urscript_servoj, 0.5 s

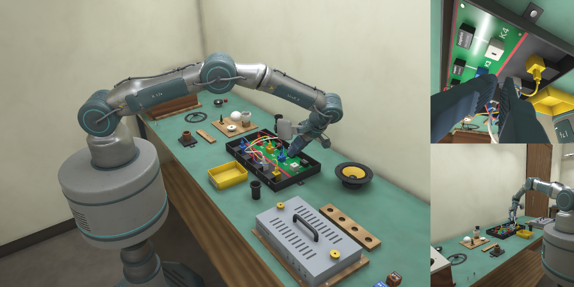R joints 50 70 49 19 87 -135, 500 -445 99, -2 53 -85, -98 16 12, 9. Torso joints 252. Base. Camera -429 -949 784, 62 60 -51, 65 -75 -10
servoj([0.8810, 1.2175, 0.8630, 0.3282, 1.5142, -2.3483])
rq_move(230)
set_torso([0.252])
set_base([0.000, 0.000, 0.0000])

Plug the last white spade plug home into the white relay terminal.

servoj([0.8972, 1.3363, 0.6832, 0.3494, 1.5730, -2.3895])
rq_move(255)
set_base([0.000, 0.000, -0.0001])
